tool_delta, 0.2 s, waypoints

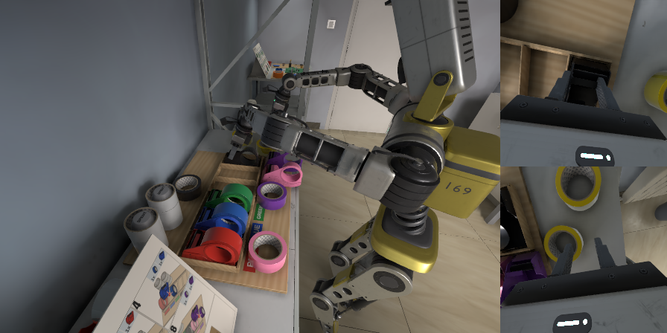R 103 478 1020, -34 94 5, 15 0 99, 41. L -70 531 819, -37 93 7, 19 0 98, 49. Base. Camera 605, 0 59 80, 100 -1 0

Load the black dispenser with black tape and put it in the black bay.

R500500500 L505500488500500500481 B500500500
